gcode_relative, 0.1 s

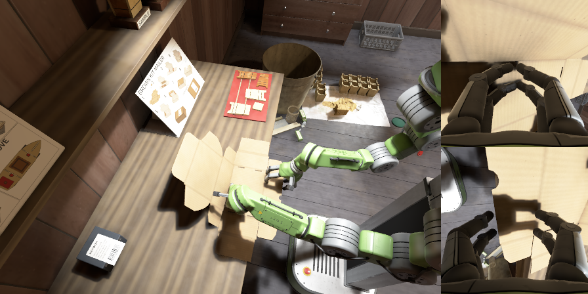R 434 -76 8, 36 2 -93, 93 4 36, 69, tips 18 -43 147, 18 43 147, -18 43 146, -18 -43 147. L 599 43 17, 21 -39 -90, 4 -91 41, 4, tips 19 10 147, 18 -10 147, -18 -3 143, -18 11 147. Base. Camera 510 454 996, 17 -54 -83, -96 -27 -3

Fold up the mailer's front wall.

T1 G91 G1 X0.0 Y0.0 Z0.0 A0.0 B0.0 C0.0 S69.9
T2 G91 G1 X0.0 Y0.0 Z0.0 A0.0 B0.0 C0.0 S4.7
T2 M100 (middle) 0.0 -1.7 0.3
